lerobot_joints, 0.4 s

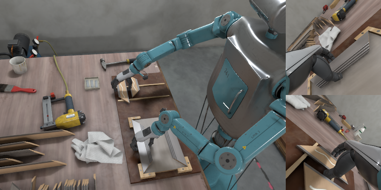R joints 29 44 -41 85 27 -47 37, 538 -334 835, 6 0 -100, 100 -3 6, 61, tips 15 9 124, 21 85 126, 4 86 125. L joints 46 19 -71 88 15 -73 69, 491 60 837, -7 -2 -100, -100 -2 7, 50, tips 15 -15 125, 21 -79 125, 4 -79 125. Torso joints 380. Base. Camera 684 663 1784, -19 -69 -70, -98 19 8
{"right_j1.pos": 29.3, "right_j2.pos": 44.2, "right_j3.pos": -40.5, "right_j4.pos": 85.3, "right_j5.pos": 26.8, "right_j6.pos": -46.7, "right_j7.pos": 36.7, "right_grip.pos": 64, "right_thumb_x.pos": 14.9, "right_thumb_y.pos": 8.7, "right_thumb_z.pos": 124.3, "right_index_x.pos": 21.0, "right_index_y.pos": 84.6, "right_index_z.pos": 125.9, "right_middle_x.pos": 4.0, "right_middle_y.pos": 85.6, "right_middle_z.pos": 125.5, "left_j1.pos": 46.5, "left_j2.pos": 18.7, "left_j3.pos": -71.0, "left_j4.pos": 87.8, "left_j5.pos": 15.4, "left_j6.pos": -73.4, "left_j7.pos": 68.6, "left_grip.pos": 52, "left_thumb_x.pos": 14.9, "left_thumb_y.pos": -14.5, "left_thumb_z.pos": 124.5, "left_index_x.pos": 21.2, "left_index_y.pos": -78.8, "left_index_z.pos": 125.1, "left_middle_x.pos": 4.0, "left_middle_y.pos": -79.5, "left_middle_z.pos": 124.9, "t1.pos": 380.1, "forward.pos": 0.0, "left.pos": 0.0, "turn_left.pos": 0.0}

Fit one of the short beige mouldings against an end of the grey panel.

{"right_j1.pos": 29.3, "right_j2.pos": 44.2, "right_j3.pos": -40.5, "right_j4.pos": 85.3, "right_j5.pos": 26.8, "right_j6.pos": -46.7, "right_j7.pos": 36.7, "right_grip.pos": 51, "right_thumb_x.pos": 15.5, "right_thumb_y.pos": 13.9, "right_thumb_z.pos": 124.3, "right_index_x.pos": 21.0, "right_index_y.pos": 78.3, "right_index_z.pos": 125.5, "right_middle_x.pos": 4.0, "right_middle_y.pos": 78.7, "right_middle_z.pos": 125.5, "left_j1.pos": 46.5, "left_j2.pos": 18.7, "left_j3.pos": -71.0, "left_j4.pos": 87.7, "left_j5.pos": 15.4, "left_j6.pos": -73.3, "left_j7.pos": 68.6, "left_grip.pos": 56, "left_thumb_x.pos": 14.8, "left_thumb_y.pos": -11.9, "left_thumb_z.pos": 124.5, "left_index_x.pos": 21.2, "left_index_y.pos": -80.6, "left_index_z.pos": 125.2, "left_middle_x.pos": 4.0, "left_middle_y.pos": -82.3, "left_middle_z.pos": 124.8, "t1.pos": 380.1, "forward.pos": -0.2, "left.pos": -0.1, "turn_left.pos": 0.0}
